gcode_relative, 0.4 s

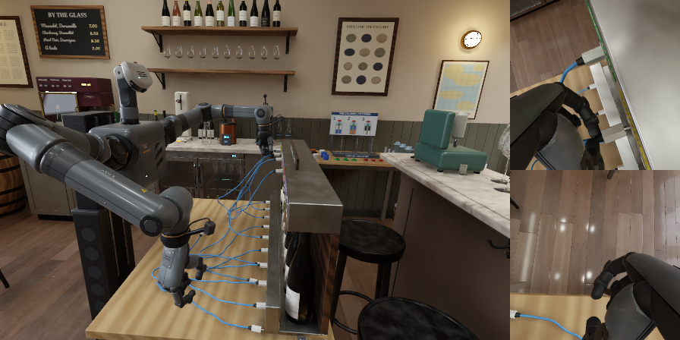R 425 -460 179, 34 50 -80, -41 -69 -60, 11, tips 17 27 107, 26 66 109, 6 43 75, -13 41 67. L 590 311 326, 28 -64 -72, 17 -71 69, 0, tips 16 -38 107, 24 -52 108, 6 -45 63, -14 -43 56. Base. Camera 601 -997 636, -7 96 -28, 100 8 2

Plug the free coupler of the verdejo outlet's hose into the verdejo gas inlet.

T1 G91 G1 X0.0 Y0.0 Z0.0 A0.0 B0.0 C0.0 S11.5
T2 G91 G1 X13.3 Y-2.3 Z0.6 A-1.1 B3.4 C7.9 S0.0
M100 (base) -0.2 0.0 0.0
